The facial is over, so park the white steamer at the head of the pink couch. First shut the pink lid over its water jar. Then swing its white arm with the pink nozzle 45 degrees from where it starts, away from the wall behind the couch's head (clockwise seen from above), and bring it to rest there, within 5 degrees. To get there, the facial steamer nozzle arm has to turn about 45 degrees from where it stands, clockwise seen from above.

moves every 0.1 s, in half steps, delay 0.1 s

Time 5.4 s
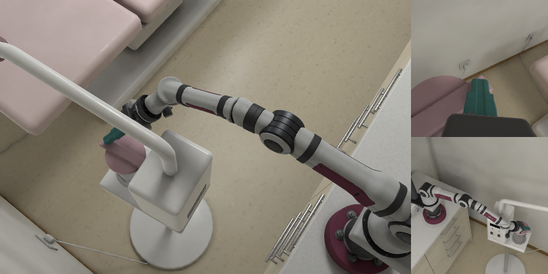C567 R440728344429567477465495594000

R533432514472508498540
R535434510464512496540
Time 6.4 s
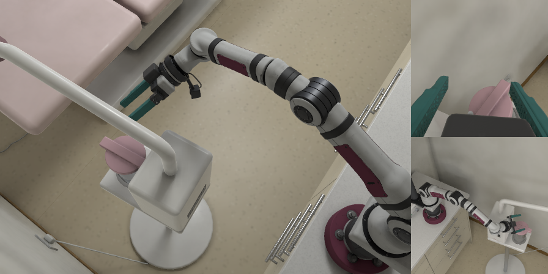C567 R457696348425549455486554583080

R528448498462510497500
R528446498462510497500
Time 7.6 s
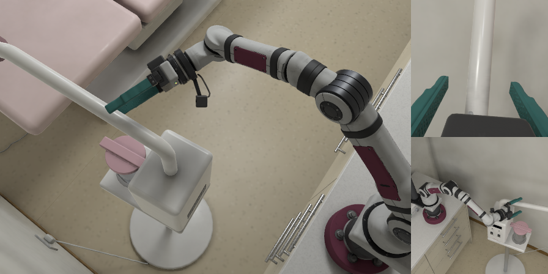C567 R455670335417523449502592538080

R473508482
R486504491
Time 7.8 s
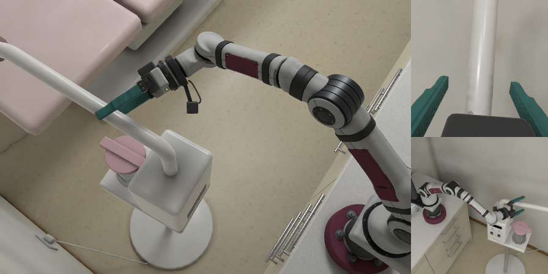C567 R452671332417522449502593538080

hold
hold
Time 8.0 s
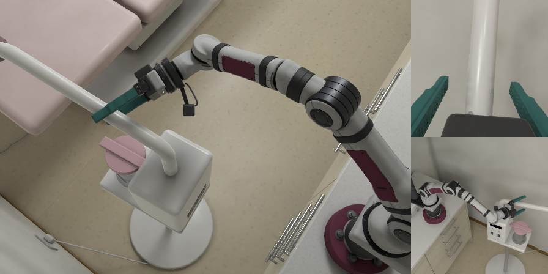C567 R451671331417522449502593538077

R500500500
hold
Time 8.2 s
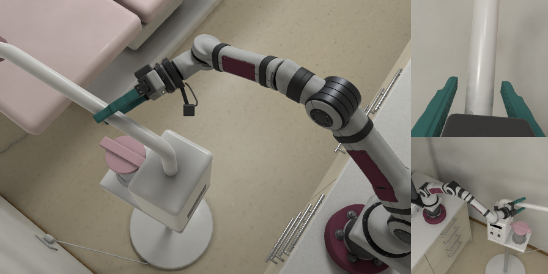C567 R451671331417522449501593538056

hold
R500500500500500500460
R500500500500500500460
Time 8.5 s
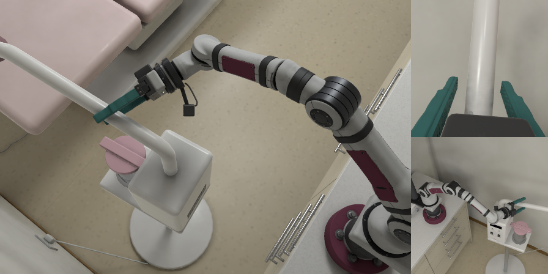C567 R451671331417522449501593538056

R500500500500500500460
R500498500500500500468
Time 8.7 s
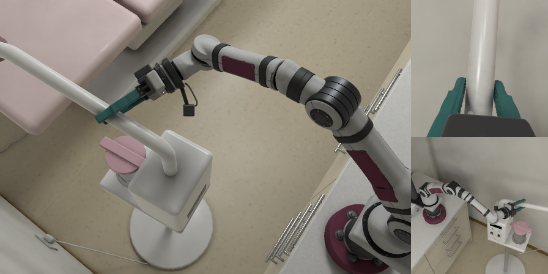C567 R451671332417522449502593538032

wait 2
R501498503500502500500
R504496511500508500500
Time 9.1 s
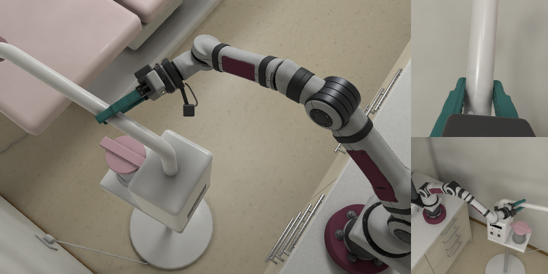C567 R451671332417522449502593538032

R510496520500518500500
R515496529500526500500
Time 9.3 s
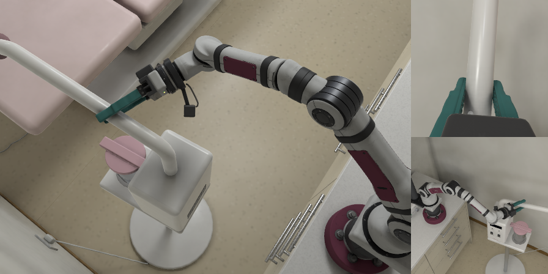C567 R451671333415522452503593538032

R517496533501528498500
R523496536501530498500
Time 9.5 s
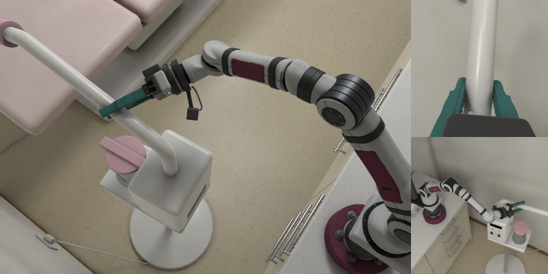C567 R453671337409522464508592537032

R525496535499530497500
R528496534499530497500
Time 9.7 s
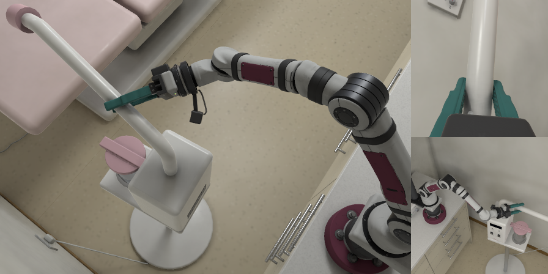C567 R455671340406522473511592537032

R531496533498530499500
R532496531498532499500
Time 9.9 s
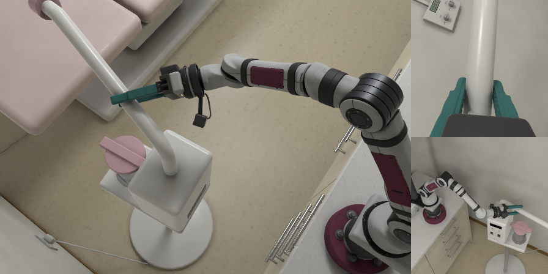C567 R458671343404522485516592535032

R533496527498530499500
R534496526498530499500
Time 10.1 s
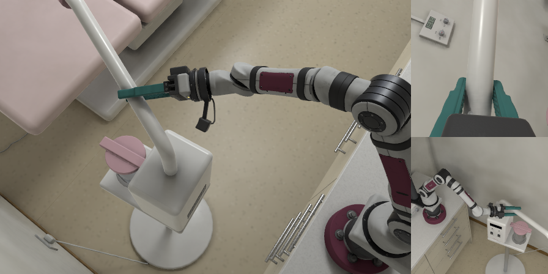C567 R461671347402522498520592533032

R533496523499528497500
R531496518499524497500
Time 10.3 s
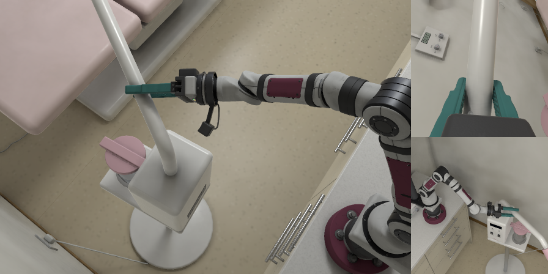C567 R465671349403522509524592530032

R524496514498518499500
R516496508498512499500
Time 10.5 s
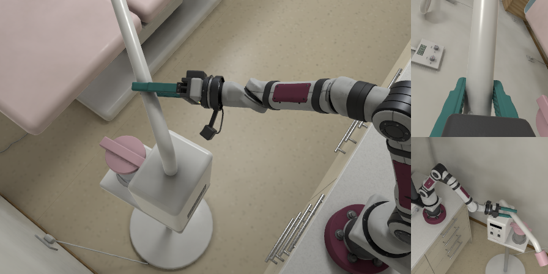C567 R468671351404522518527592528032

R511496505498506499500
hold
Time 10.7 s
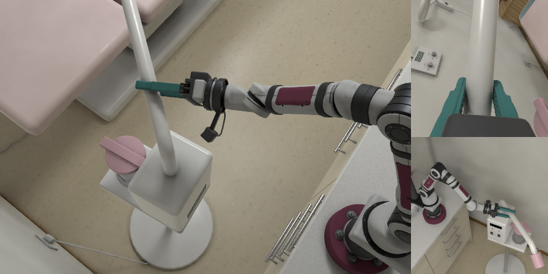C567 R470671352405523523528592526032

hold
hold
R500496500498498499524
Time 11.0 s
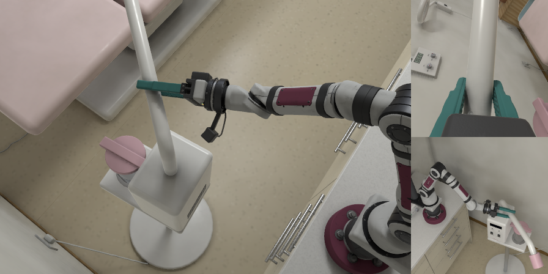C567 R470671352405523523529592526032

hold
hold
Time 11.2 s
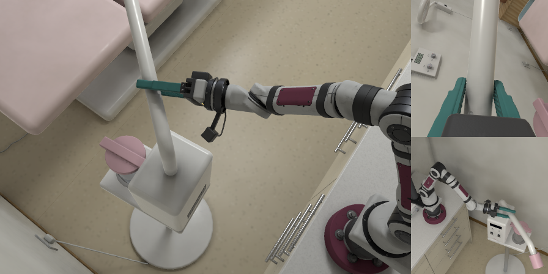C567 R470671352405523523528592526042

hold
R498502499
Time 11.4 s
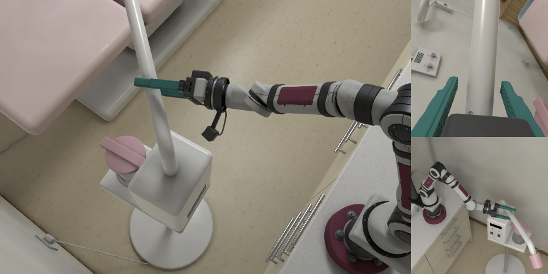C567 R470671352405523523529592526056

hold
R511498496500500500524
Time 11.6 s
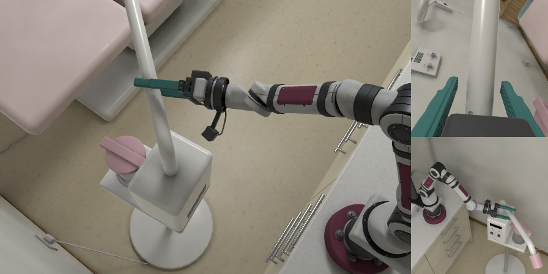C567 R470671352405523522529592526056

R529492492
R553486488
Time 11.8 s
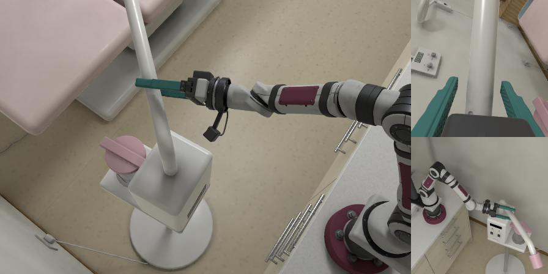C567 R473670351405523523529592526067

R575482483
R588480479
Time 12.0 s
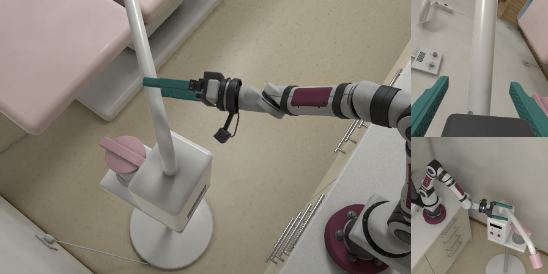C567 R478669350405523523529592526080

R593478478
R580482481
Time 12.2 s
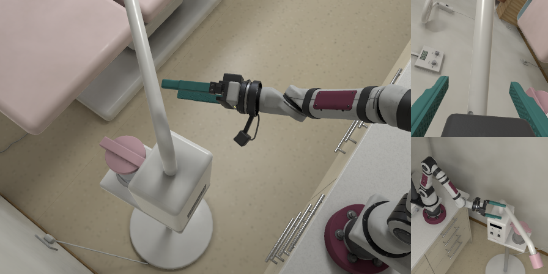C567 R488666348405523523528592526080

R561486485
R536492491
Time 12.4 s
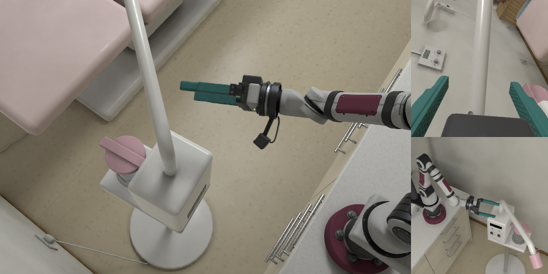C567 R496665346405523523528592526080

R515496496
hold
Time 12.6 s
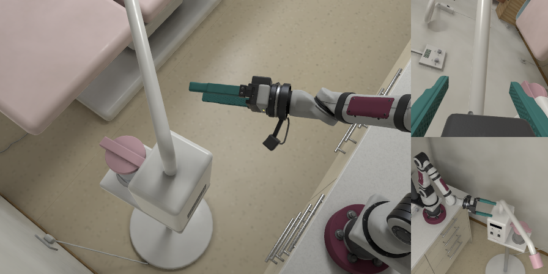C567 R500664345405523523529592526080

hold
hold
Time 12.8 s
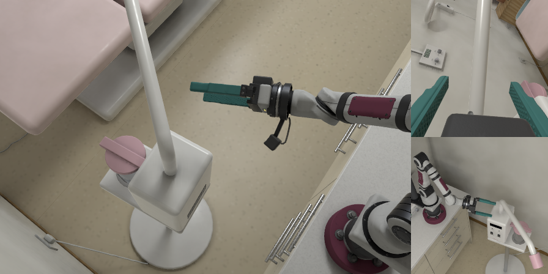C567 R500664345405523523529592526080

hold
hold
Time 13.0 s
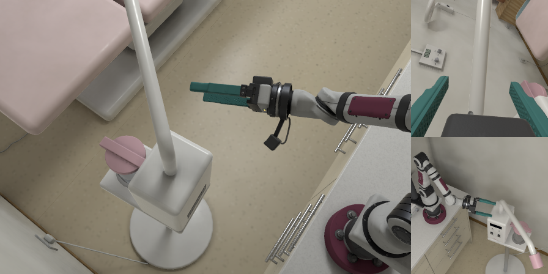C567 R500664345405523522529592526080

hold
hold
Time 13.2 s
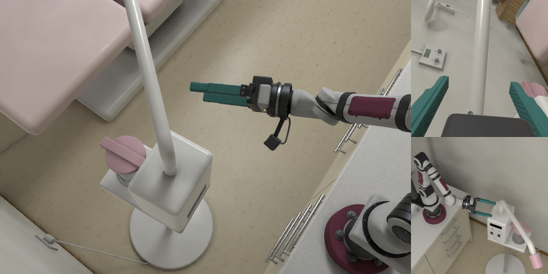C567 R500664345405523522529592526080

hold
hold
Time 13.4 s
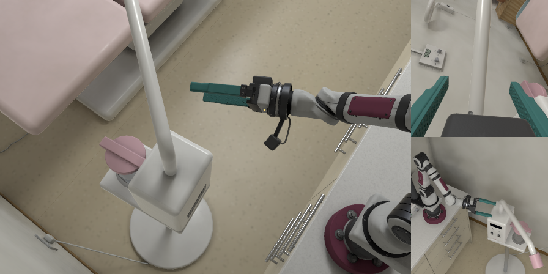C567 R500664345405523522529592526080

done
